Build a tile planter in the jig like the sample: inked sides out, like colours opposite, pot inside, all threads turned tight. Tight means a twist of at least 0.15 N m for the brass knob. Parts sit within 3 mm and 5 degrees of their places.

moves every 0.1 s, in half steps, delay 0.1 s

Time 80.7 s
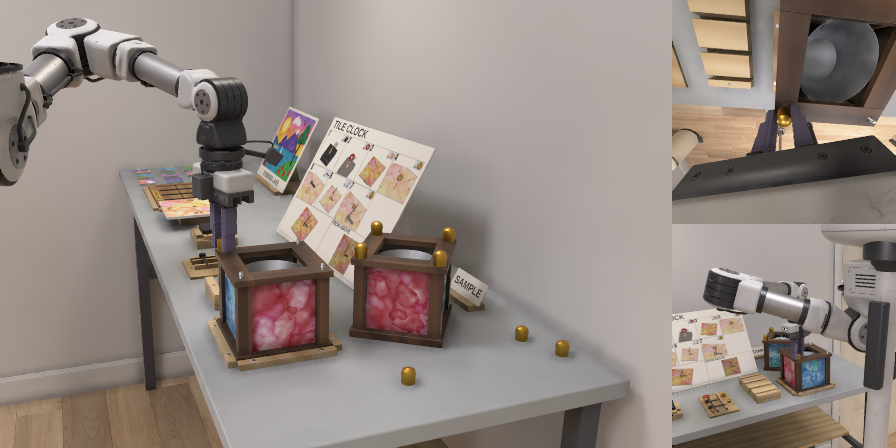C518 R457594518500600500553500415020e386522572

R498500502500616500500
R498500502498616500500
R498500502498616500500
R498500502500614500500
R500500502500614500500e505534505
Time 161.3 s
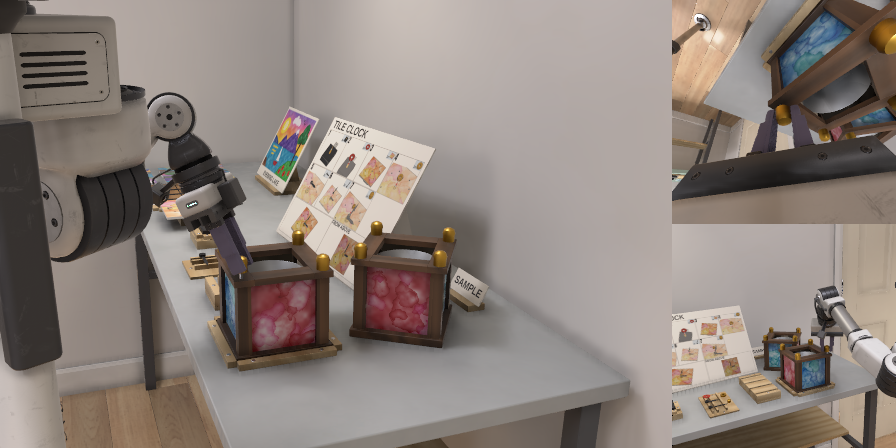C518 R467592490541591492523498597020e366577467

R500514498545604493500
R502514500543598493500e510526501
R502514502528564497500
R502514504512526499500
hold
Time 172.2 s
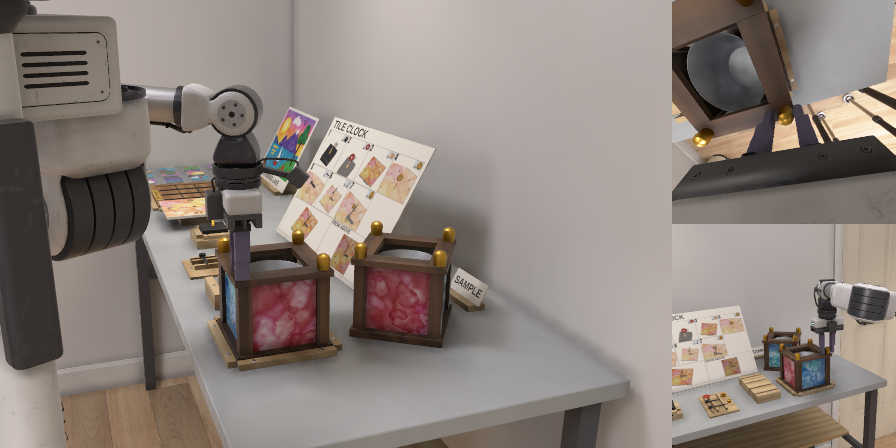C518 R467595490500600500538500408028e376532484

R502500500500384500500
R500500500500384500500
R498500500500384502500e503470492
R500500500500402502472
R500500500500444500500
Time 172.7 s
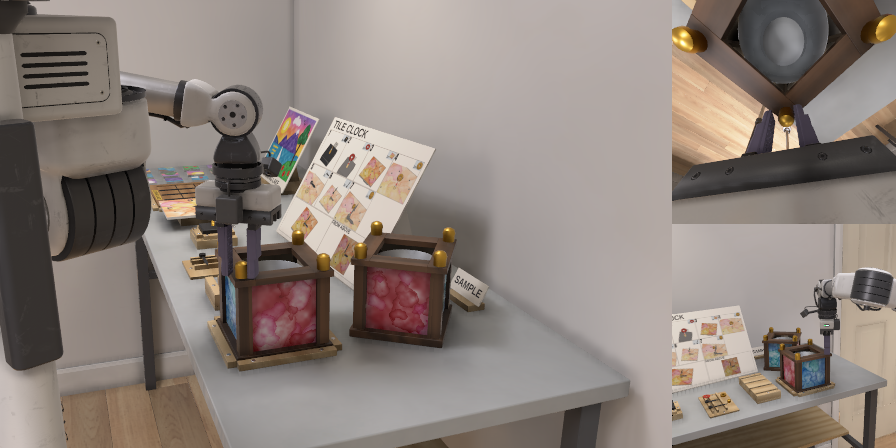C518 R467595489500600500599500485028e378523482

hold
hold
hold
hold
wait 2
R498500500500548500500
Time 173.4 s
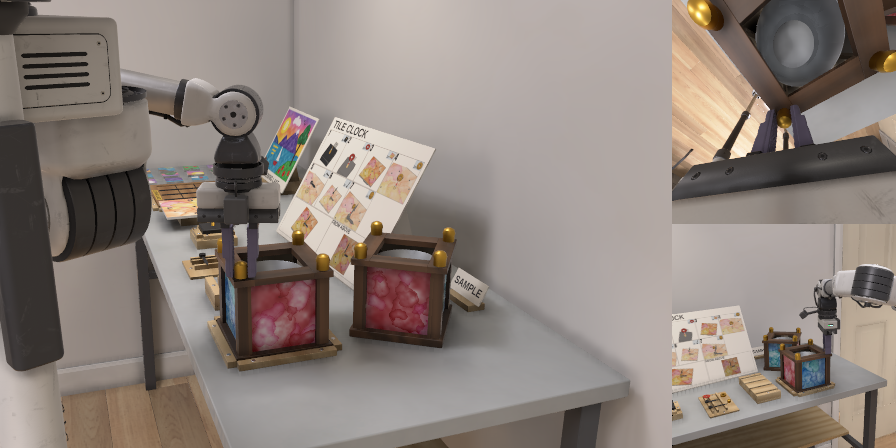C518 R467595489500600500600500501020e378521482

R498500500500594500500
R496500500500616500500
R496500500500618500500
R496500500500618498500
R496500500500618498500
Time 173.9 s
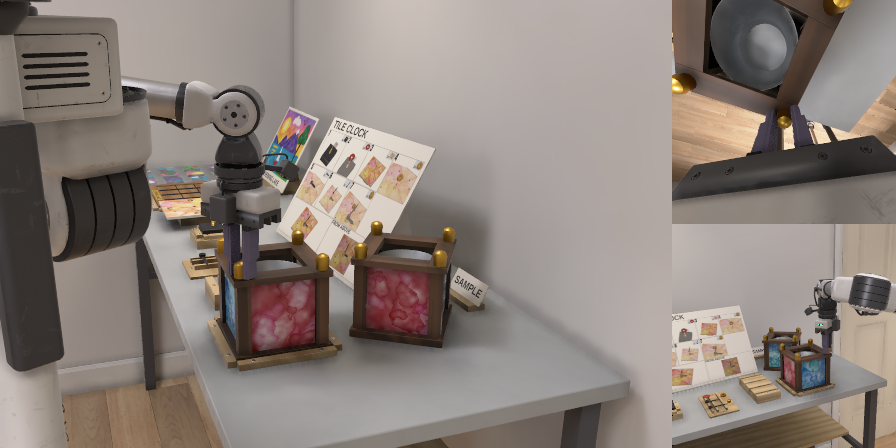C518 R467595489500600500575500434020e377527483

R496500502500618500500
R496500502500618500500
R496500502500618500500
R494500503500618500500
R495500505500618500500
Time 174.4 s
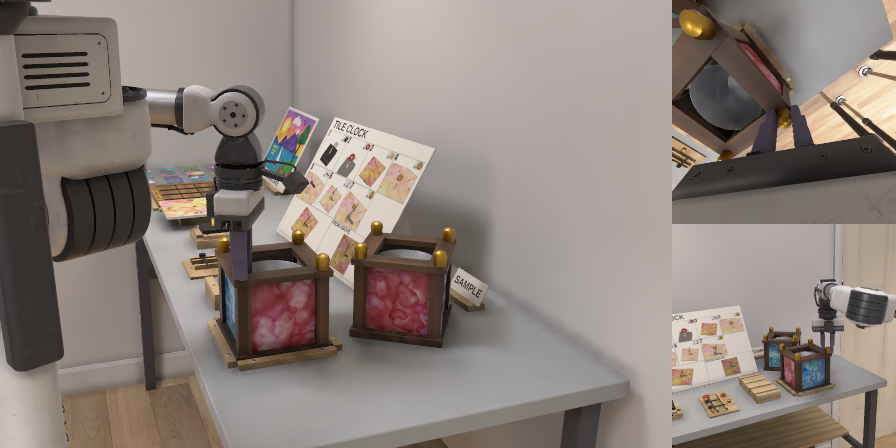C518 R467595489501600500480500402020e377535485

R495500505500618500500
R495500505502618500500
R497500506502618500500
R497500506502618500500
R497500506502618500500
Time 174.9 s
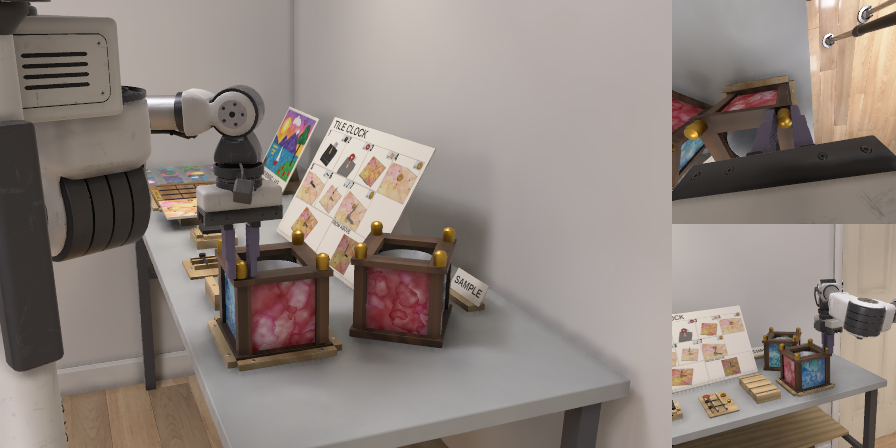C518 R467594489500600499405500468020e377542486

R499502506502618498500
R499502506502618498500
R501502506502618500500
R501500506502618500500
R500500504500618500500
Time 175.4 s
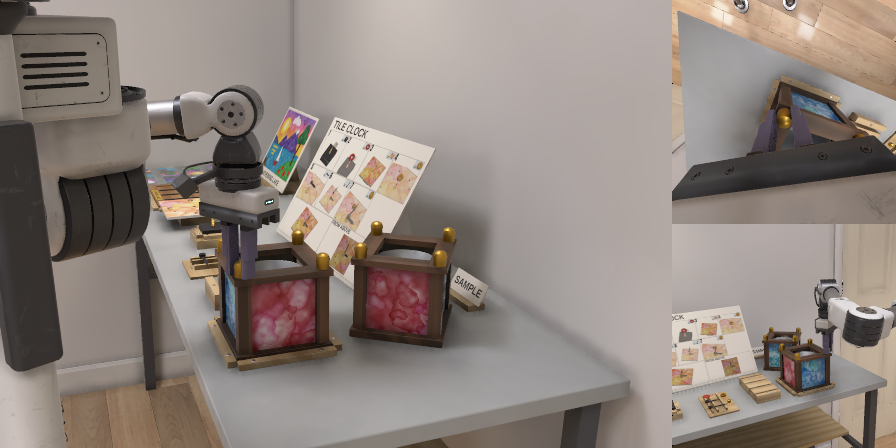C518 R467595489500600500425500566020e377548487

R498500504500610498510
R500500504500572498508
hold
hold
R500500500500494500500
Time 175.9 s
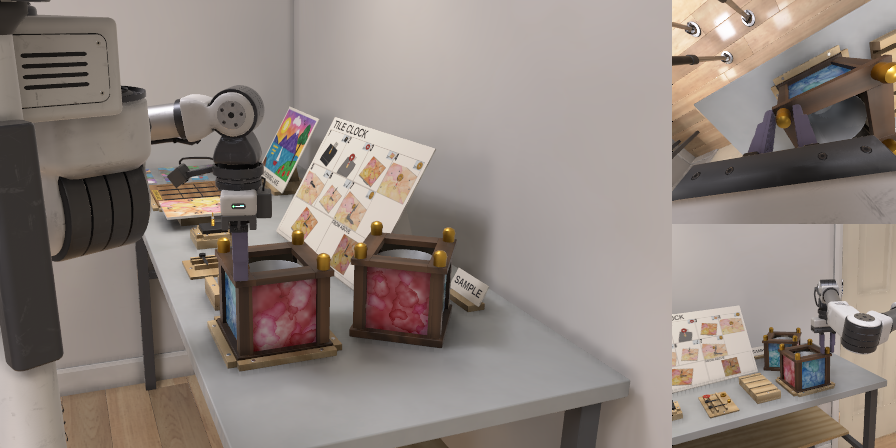C518 R467595489500600500488500599030e378552487

R500500500500456500500e502498500
R498500500500412502500
R498500500500390502500
R500500500500384500500
R500500500500384500500
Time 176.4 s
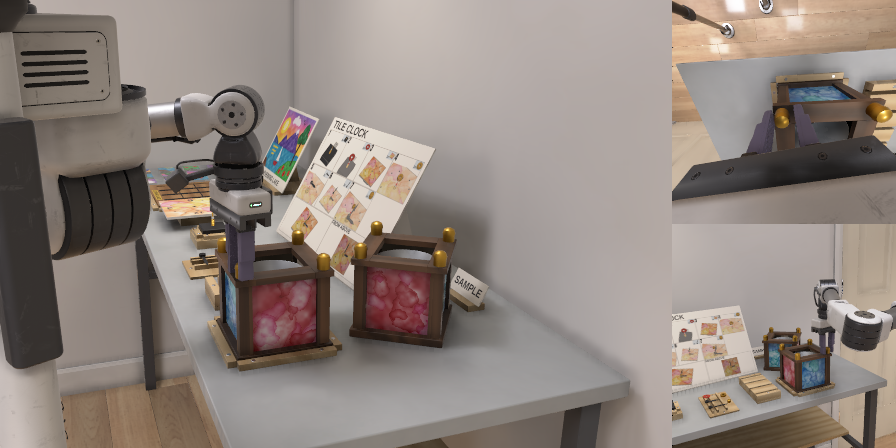C518 R467595490500600500440500580028e377549487

R500500500500384500500
R500500500500384500500
R500500500500384500500
R500500500500386500500e498482496
R500500500500386502500
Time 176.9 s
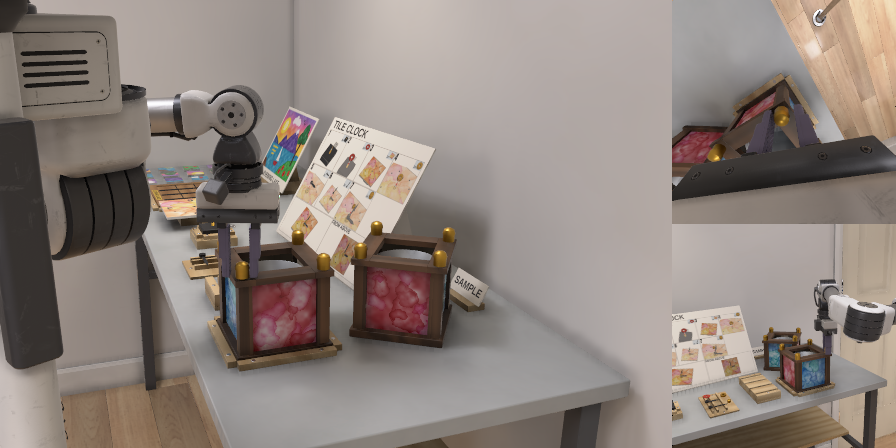C518 R467595490500600500401500488028e377543486

R500500500500384502500
R500500500500384500500
R500500500500384500500
R500500500500384500500
R500500500500384500500
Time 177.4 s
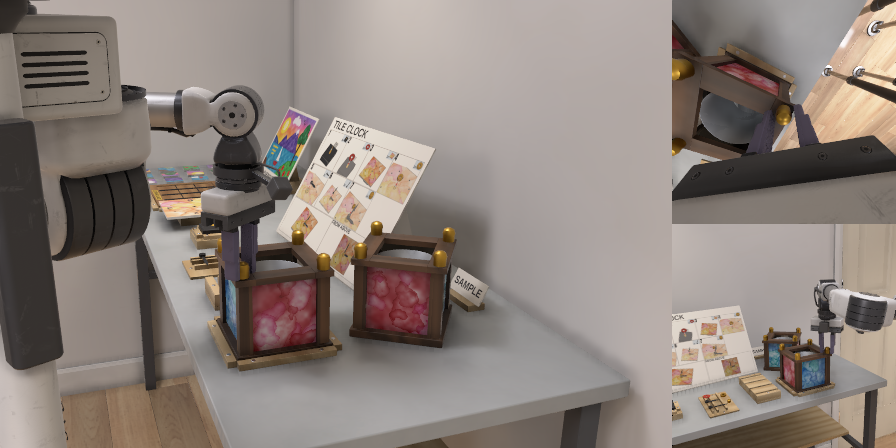C518 R467595490500600500460500408028e377537485

R500500500500384500500e499480494
R500500498500384500500
R500500500500384500500
R498498500500386502500
R500498500500386502500
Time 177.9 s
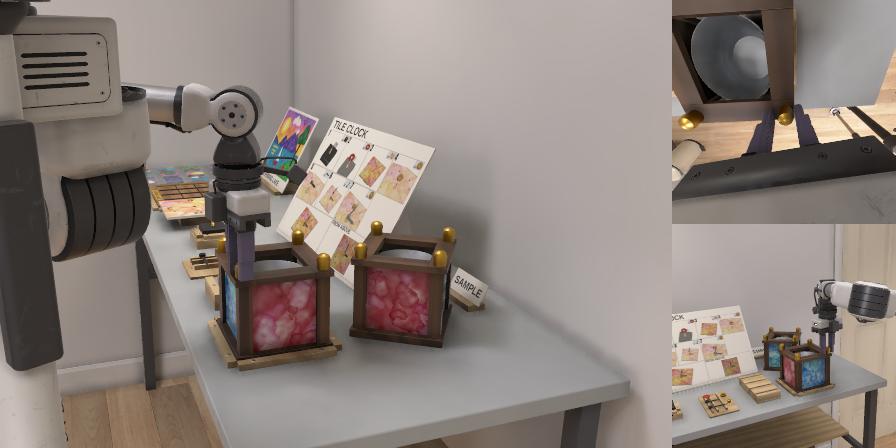C518 R467595489500600500560500420028e377530484

R500500500500384500500
R500500500500392500500
R500500500500430500500
hold
R500500500500496500500
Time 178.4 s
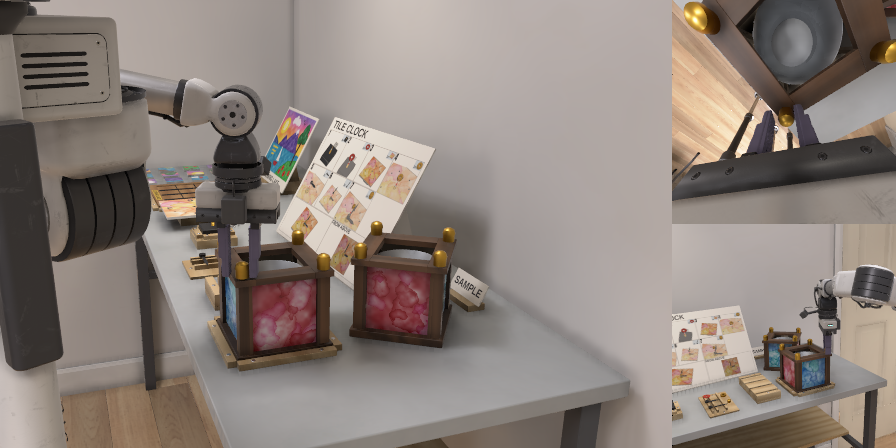C518 R467595489500600500600500498028e378521481

R500500500500500500472
hold
hold
hold
R498500500500508500500
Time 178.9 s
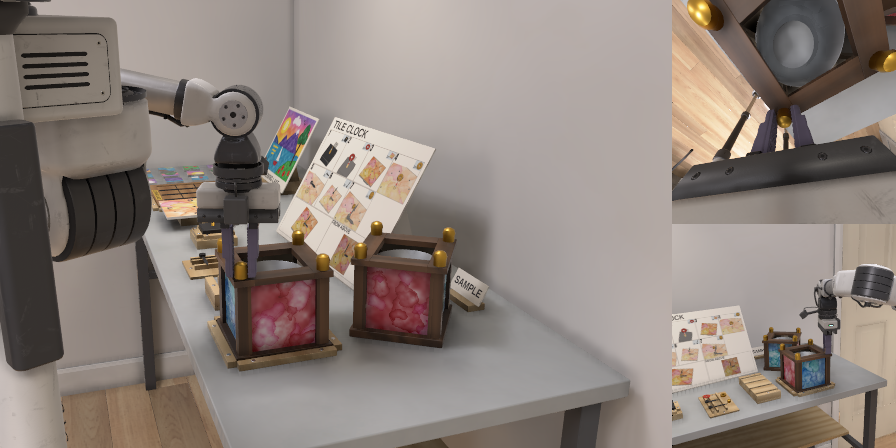C518 R467595489501600500600499501020e378521481

R498500500500548500500
R498500500500590500500
R496500500500612500500
R496500500500616500500e493542509
R496500500500616500500
